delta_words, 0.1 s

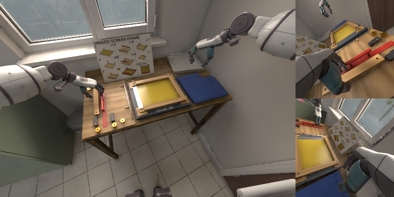R 314 418 590, 0 100 -1, -82 1 57, 50, tips 22 23 153, 30 93 155, 6 93 154. L -362 598 469, 0 100 0, -95 0 -31, 43, tips 21 -26 153, 30 -89 154, 6 -90 154. Base. Head -8 54. Camera 641, 0 80 59, 100 0 0

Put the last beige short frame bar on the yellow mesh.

R up 1 open 1i500500500m500501500 L down 12 tipaway 0t500501500i500499500m500500500 B500500500 E500500
